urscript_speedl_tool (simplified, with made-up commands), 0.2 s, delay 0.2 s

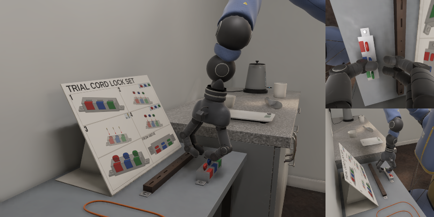R 121 289 776, -14 99 9, -78 -16 61, 10, tips 0 -15 155, 15 17 160, -15 17 160. Camera 334, 0 18 98, 100 -1 0

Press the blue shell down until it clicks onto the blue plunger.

speedl(in_tool([0.005, 0.008, -0.047, 0.02, 0.00, 0.00]), a=5)
rq_move(226)
set_thumb([0.000, -0.010, 0.013])
set_index([0.000, 0.000, 0.000])
set_middle([0.000, 0.000, 0.000])
